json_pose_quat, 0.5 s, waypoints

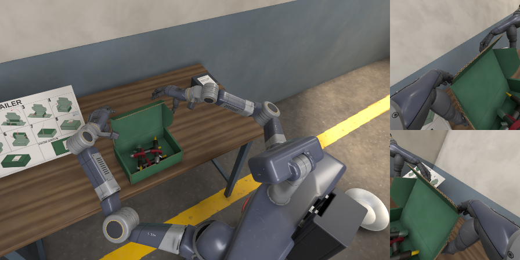R 656 -103 221, 37 32 -87, 85 25 46, 95, tips 15 -7 124, 21 102 125, 4 102 125, -13 103 122, -27 100 105. L 710 130 222, 19 -46 -87, -66 60 -46, 96, tips 15 10 123, 21 -102 125, 4 -102 125, -13 -102 122, -28 -101 104. Base. Camera -3 489 1085, 40 -52 -75, -72 -69 9
{"right": {"position": [0.656, -0.103, 0.221], "rotation": [0.061, 0.560, 0.789, 0.246], "gripper": 0.095, "thumb": [0.015, -0.007, 0.124], "index": [0.021, 0.102, 0.125], "middle": [0.004, 0.102, 0.125], "ring": [-0.013, 0.103, 0.122], "little": [-0.027, 0.100, 0.105]}, "left": {"position": [0.710, 0.130, 0.222], "rotation": [0.002, -0.368, 0.894, -0.255], "gripper": 0.096, "thumb": [0.015, 0.010, 0.123], "index": [0.021, -0.102, 0.125], "middle": [0.004, -0.102, 0.125], "ring": [-0.013, -0.102, 0.122], "little": [-0.028, -0.101, 0.104]}, "base": [0.000, 0.000, 0.000]}

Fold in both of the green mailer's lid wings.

{"right": {"position": [0.652, -0.095, 0.221], "rotation": [0.064, 0.551, 0.791, 0.259], "gripper": 0.068, "thumb": [0.016, 0.007, 0.125], "index": [0.021, 0.089, 0.126], "middle": [0.004, 0.089, 0.125], "ring": [-0.013, 0.089, 0.122], "little": [-0.027, 0.093, 0.108]}, "left": {"position": [0.703, 0.127, 0.221], "rotation": [0.007, -0.367, 0.892, -0.262], "gripper": 0.069, "thumb": [0.015, -0.006, 0.125], "index": [0.021, -0.089, 0.126], "middle": [0.004, -0.089, 0.125], "ring": [-0.013, -0.090, 0.122], "little": [-0.028, -0.090, 0.108]}}
